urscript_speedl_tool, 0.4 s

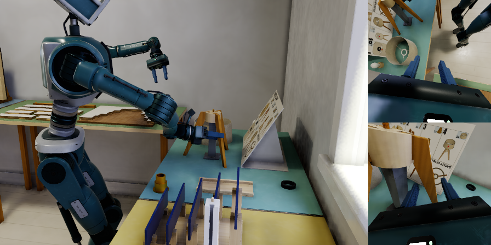R 146 431 1342, 95 20 25, 31 -40 -86, 56. L -120 249 1757, 20 84 -50, -92 34 21, 48. Base. Camera 553, 0 27 96, 100 -1 0

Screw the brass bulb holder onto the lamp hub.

speedl(in_tool([-0.025, 0.028, -0.156, 0.10, -0.30, 0.07]), a=5) # right
rq_move(125) # right
speedl(in_tool([0.000, 0.000, 0.000, 0.00, 0.00, 0.00]), a=5) # left
rq_move(144) # left
set_base([0.000, 0.000, 0.000])
